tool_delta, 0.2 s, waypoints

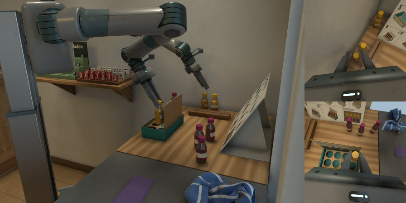R 15 384 1126, 47 85 -25, -47 0 -88, 27. L 295 407 1467, 52 85 11, 20 0 -98, 46. Base. Camera 561, -1 32 95, 100 4 0

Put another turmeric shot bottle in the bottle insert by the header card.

R503500503500500500498 L479501533 B500500500
